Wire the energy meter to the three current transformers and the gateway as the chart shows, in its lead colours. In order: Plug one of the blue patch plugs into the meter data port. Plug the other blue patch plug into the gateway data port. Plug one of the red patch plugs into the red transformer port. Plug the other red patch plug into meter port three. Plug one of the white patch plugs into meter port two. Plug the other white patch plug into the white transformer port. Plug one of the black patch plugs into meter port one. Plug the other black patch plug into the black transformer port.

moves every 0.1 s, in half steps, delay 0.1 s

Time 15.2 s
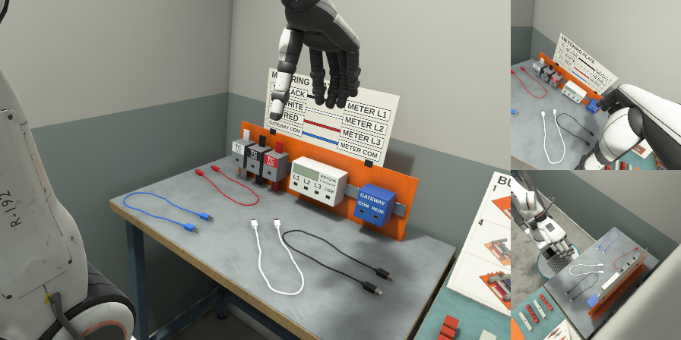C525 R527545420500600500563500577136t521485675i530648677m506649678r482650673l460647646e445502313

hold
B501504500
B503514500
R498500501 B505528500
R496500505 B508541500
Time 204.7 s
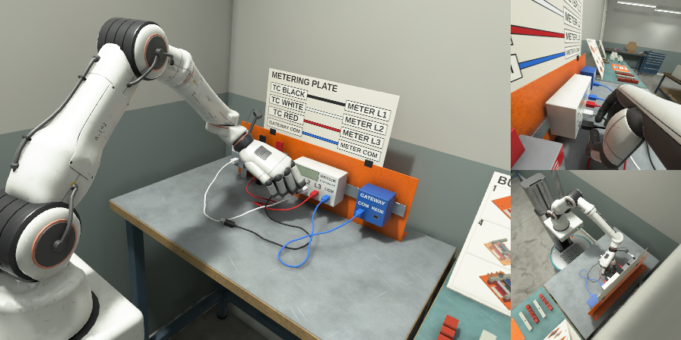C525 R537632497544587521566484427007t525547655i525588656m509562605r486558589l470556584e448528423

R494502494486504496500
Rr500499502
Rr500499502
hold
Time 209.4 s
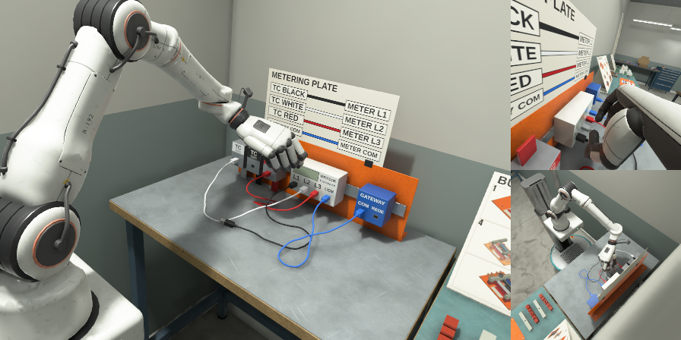C525 R534611498541588524579479443010t525544655i525589656m509562606r486557594l469555585e443519414

R494474498502464504500
R494478498504464505500
R492482497504462505500
R492484495502464504500
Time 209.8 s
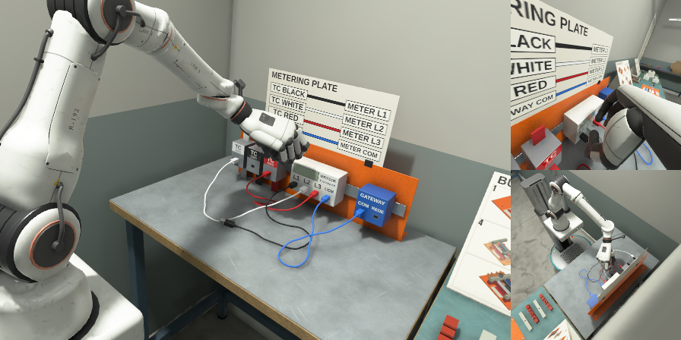C525 R532606499530589535592482467010t525544655i525589656m509561606r486557594l469555585e440511402

R490488493501464506500
R490492493501464506500
R491494492501464506500
R489496491501462506500
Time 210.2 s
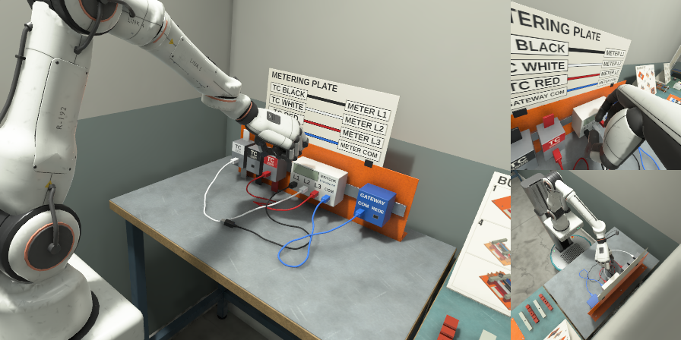C525 R529604498516589542599485493010t525544655i525589656m509561606r486557594l469555585e438506392

R489498491501462506500
R489500491499466504500
R489500491501474503500
R493500493502482501500
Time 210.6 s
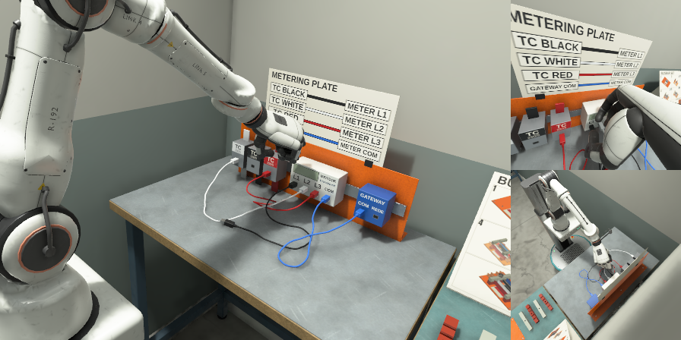C525 R526605497502590544597488520010t525544655i525589656m509561606r486557594l469555585e437504386

R494500494501484503500
R496500495501486503500
R496500495499488502500
R496502495499490502500
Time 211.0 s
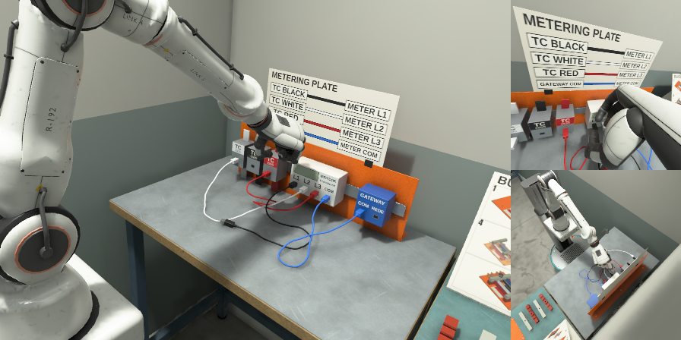C525 R525605496496590544594489531010t525544655i525589656m509561606r486557594l469555585e438504384

R496502495499490502500
R496502495500490500500
R494500494500488500500
R494502494499488502500
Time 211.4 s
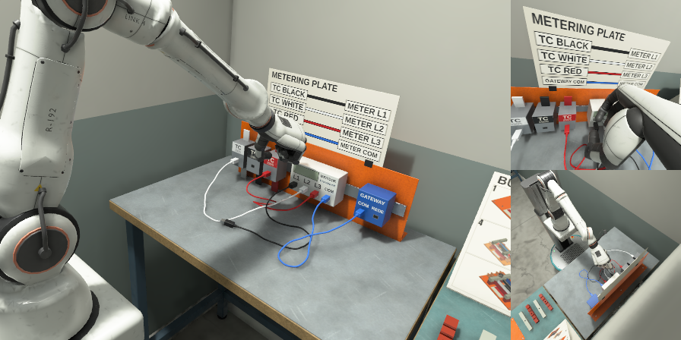C525 R524606496492590542592490538010t525544655i525589656m509561606r486557594l469555585e439504384

R494502494501488503500
R493504493501486503500
R491504492499482502500
R485506490499476502500
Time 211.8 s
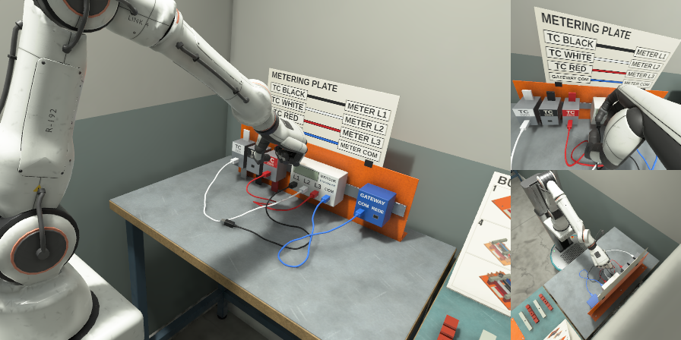C525 R522607494486590541587492548010t525544655i525589656m509561606r486557594l469555585e440504384

R480512487498470503500
R479516484498466503500
R477520480499464504500
R474524478499462504500
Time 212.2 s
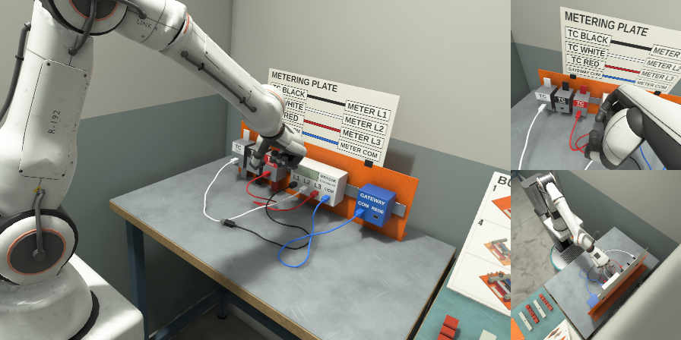C525 R517610492476591535574494567010t525544655i525589656m509561606r486557594l469555585e443505384

R471530474498462503500
R465538470496462502500
R460546467495464504500
R452560460495464504500
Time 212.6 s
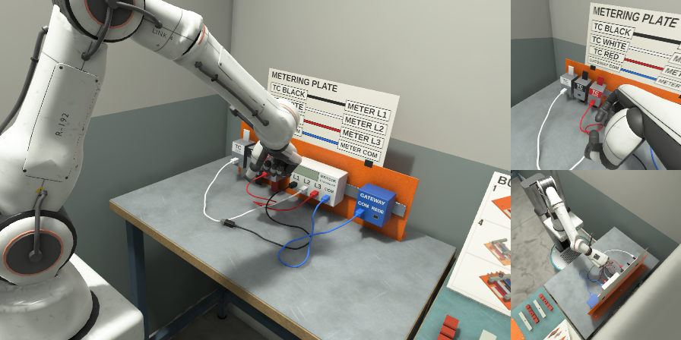C525 R510617486466591525553496585010t525544655i525589656m509561606r486557594l469555585e448507386

R450570453496466502500
R448578452498472503500
R450578456498480503500
R460572462
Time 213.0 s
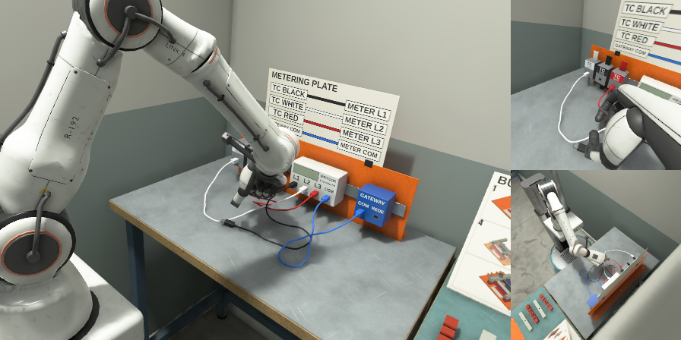C525 R499633476461591515532499595010t525544655i525589656m509561606r486557594l469555585e454510388

R474560474497496501500
R485542486
R491530492
R498512496
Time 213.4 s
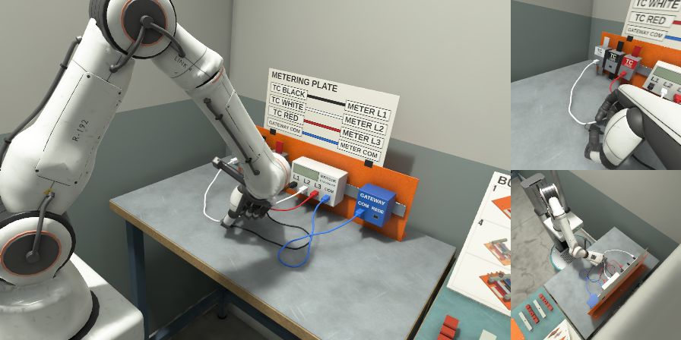C525 R494645471460591512529500596010t525544655i525589656m509561606r486557594l469555585e458512390

hold
R498498499
hold
R501500498502502501500
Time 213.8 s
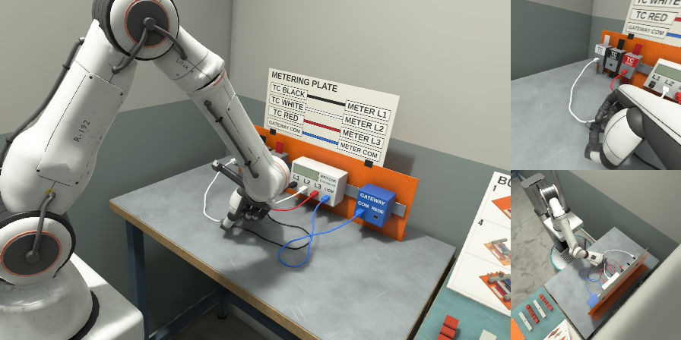C525 R494646471460591512529500596010t525544655i525589656m509561606r486557594l469555585e459513391

R506500499504508505500
R508504498503516509500
R508506498503516509500
R506508499505514508500
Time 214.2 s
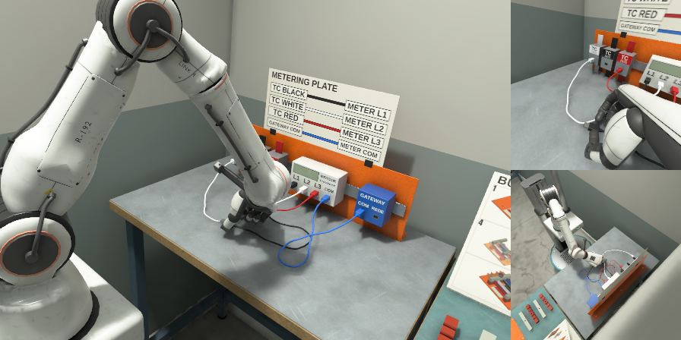C525 R495647471457588517537500593010t525544655i525589656m509561606r486557594l469555585e460513391

R506510499503512507500
R501510498502508504500
R500510500
R498508499
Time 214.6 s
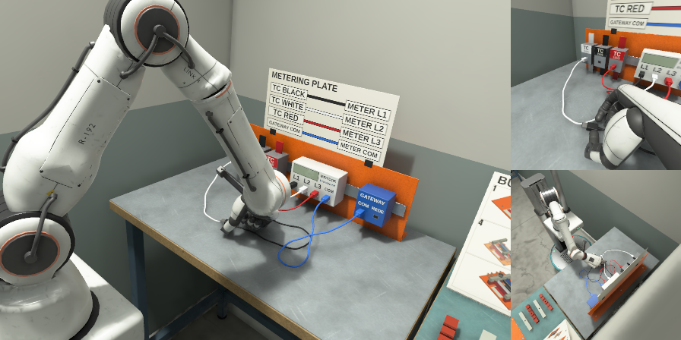C525 R496649472454586522543500590010t525544655i525589656m509561606r486557594l469555585e462515391

R498508499
R498506499
R498506499
R499506497
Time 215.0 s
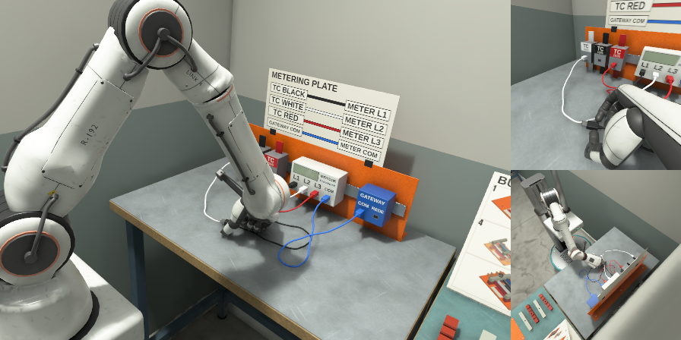C525 R496651472454586522543499590010t525544655i525589656m509561606r486557594l469555585e463516392

R498498499
R498498499t499500500
hold
hold
hold
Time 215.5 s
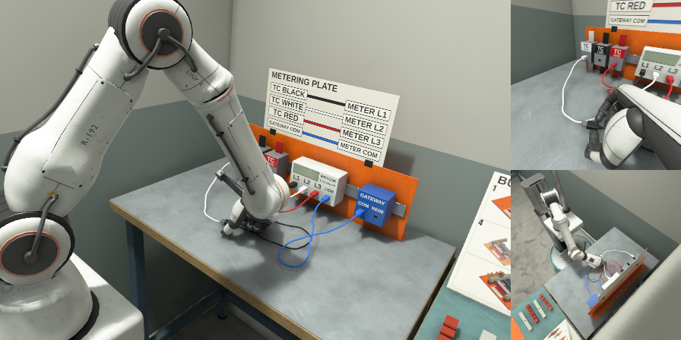C525 R496651472455586522543499590009t524545654i525589656m509561606r486557594l469555585e464516392

hold
Rt500501500i500498500
Rt500505500i500495500
hold
Ri501495500
Rt500502500i501495500
Rt500498500i501495500
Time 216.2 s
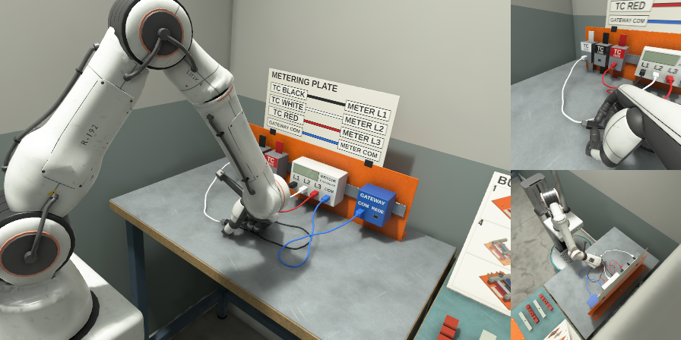C525 R496651472455586522543499590003t524549655i525585657m509561606r486557594l469555585e464516392

Rt500501499i500497499m500500499r500500499l501500499
Rt501505498i501494497m500500496r500501496l501501497
Rt501508497i501494496m500499495r500500496l501501496
Rt500505499i500496498m500500495r500500496l501501496
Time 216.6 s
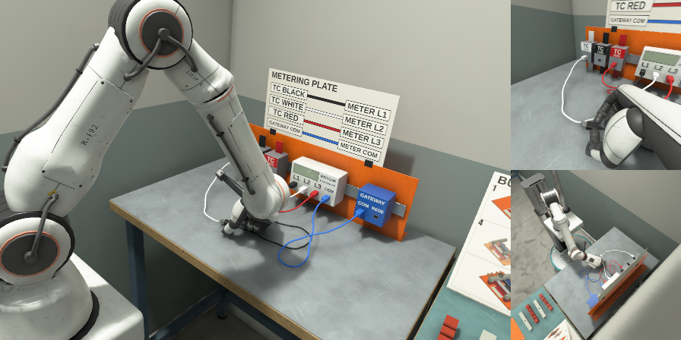C525 R496651472455586522543499590002t525549654i526582657m509562603r486557591l470556583e464516392

Rt500503499i500497499m500500495r500500496l501501496
R499498497m500500495r500500496
Rm500500496r500501496l500501497
Rt500504498i501496498m500500496r500501496l500501497
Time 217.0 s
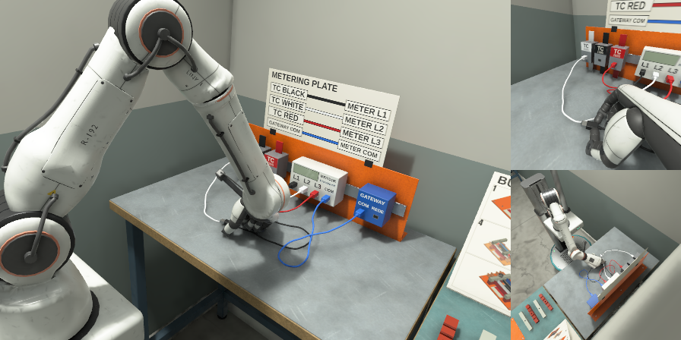C525 R496651472455586522543499590001t525549654i525583657m509561597r486557587l470557578e464516392

R498492499t500505498i501494498m500501496r500501496l500501497
R498484499501500498500m500501496l500501497
R497474501m500501497r499501497l500501497
R497464505502500497500t501506498i501494497m500501497r499502498
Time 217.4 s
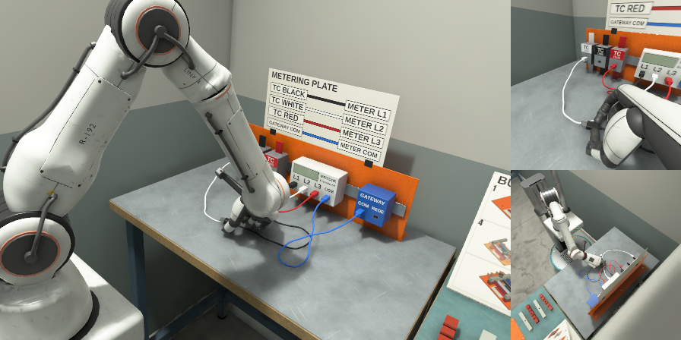C525 R496649472455586523543499590001t524549654i526582657m509562592r486558582l469558574e463515391

R496444514501502503500m500502498r499502498
R495430523498502511500
R496430528492504519500t500507498i501493497r500502499
R496442531485508526500t501508497i502492496
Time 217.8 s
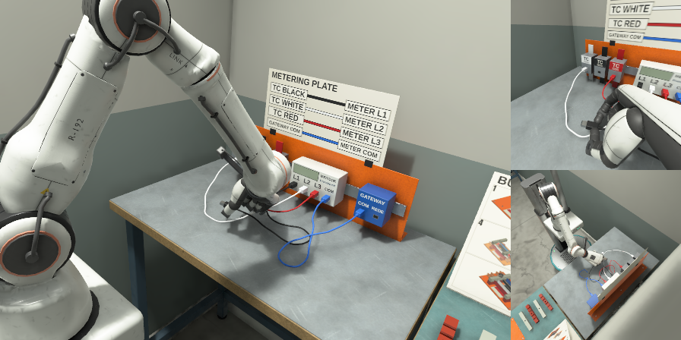C525 R495637476452585523544501590002t525549654i526582657m509564589r486560580l469559573e456511389

R498452529480512530500t501509496i502491495
R496464524477512528500t501510496i502490495
R496474521475514524500t501512495i502489494
R497478519473516520500i502488494
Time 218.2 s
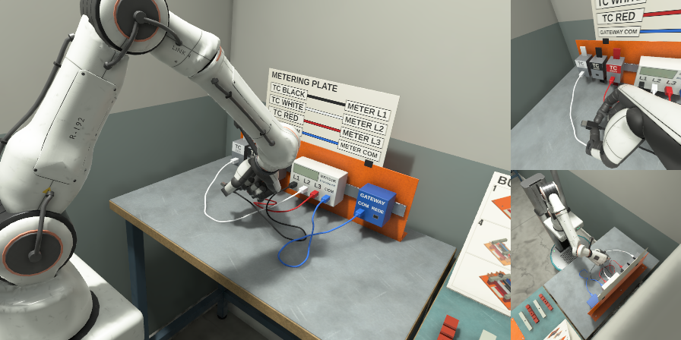C525 R493627481436576515549525583002t525550654i526582657m509564589r486561580l469559573e455511390

R498482518472516518500
R498484518471518515500
R496486517472520510500
R496488514471520508500
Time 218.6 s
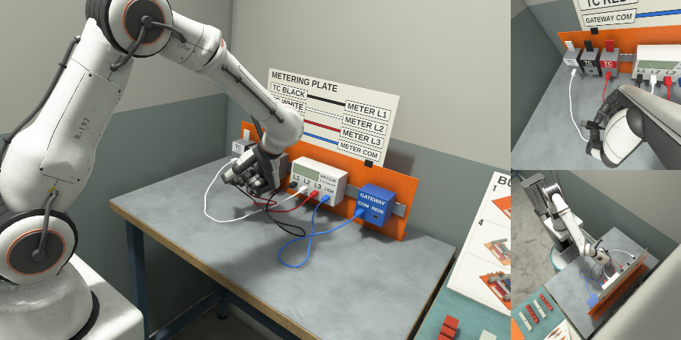C525 R493623485428569508555549568002t525550654i526582657m509564589r486561580l469559573e456513394

R497488512471522505500
R497490515470524502500
R497490515472524499500
R498492513473524497500
